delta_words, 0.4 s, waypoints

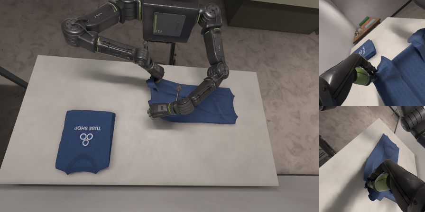R 51 809 450, -14 99 0, 99 14 -1, 0, tips 12 35 125, 20 48 125, 4 51 125, -13 48 122, -28 49 109. L 47 810 228, -18 98 0, 98 18 -2, 3, tips 15 -34 126, 25 -51 126, 4 -53 127, -13 -48 122, -28 -49 109. Base. Camera 1740, 9 95 31, 100 -10 0

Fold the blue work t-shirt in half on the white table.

R right 32 up 42 tipleft 4t506527489i499488495m500493497r500500500l500500500 L right 32 up 42 near 2 tipleft 4 close 3t502472489i495514494m501510495r500500500l500500500 B500500500
